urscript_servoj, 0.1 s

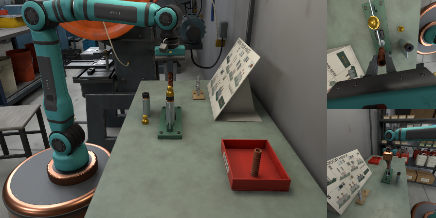R joints 15 -4 100 0 84 -104, 595 -143 182, 1 0 -100, -100 2 -1, 20. Camera 609 -1116 498, -4 91 -42, 100 4 -2
servoj([0.2640, -0.0785, 1.7475, 0.0047, 1.4626, -1.8188])
rq_move(208)

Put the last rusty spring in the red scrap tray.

servoj([0.2647, -0.0758, 1.6595, 0.0046, 1.5489, -1.8188])
rq_move(255)
